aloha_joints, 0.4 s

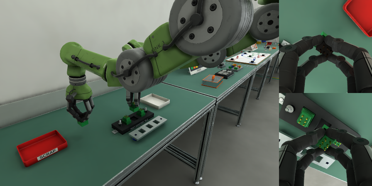R joints -23 12 31 52 140 117 -141, 526 -9 102, 0 -1 -100, 57 -82 0, 0, tips 19 -8 145, 18 8 145, -18 6 145, -18 -9 145. L joints 3 15 27 54 143 112 0, 588 231 107, 6 1 -100, 77 64 6, 0, tips 19 5 144, 18 -11 145, -18 -2 143, -18 10 145. Torso joints 842. Base. Camera 13 479 459, 64 -66 -39, -72 -70 0
[0.060, 0.263, 0.472, 0.937, 2.488, 1.963, -0.007, 0.00, 0.019, 0.005, 0.144, 0.018, -0.011, 0.145, -0.018, -0.002, 0.143, -0.018, 0.010, 0.145, -0.405, 0.210, 0.538, 0.909, 2.452, 2.040, -2.458, 0.00, 0.019, -0.008, 0.145, 0.018, 0.008, 0.145, -0.018, 0.006, 0.145, -0.018, -0.009, 0.145, 0.842, 0.000, 0.000, 0.000]

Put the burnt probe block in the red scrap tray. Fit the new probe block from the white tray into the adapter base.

[0.241, 0.474, 0.309, 0.767, 2.597, 1.743, 0.004, 0.00, 0.018, 0.001, 0.142, 0.018, 0.003, 0.139, -0.018, 0.003, 0.141, -0.018, -0.003, 0.139, -0.416, 0.249, 0.455, 0.872, 2.523, 1.915, -2.415, 0.00, 0.018, -0.001, 0.142, 0.018, -0.004, 0.139, -0.018, -0.005, 0.140, -0.018, 0.004, 0.139, 0.842, 0.000, 0.000, 0.000]
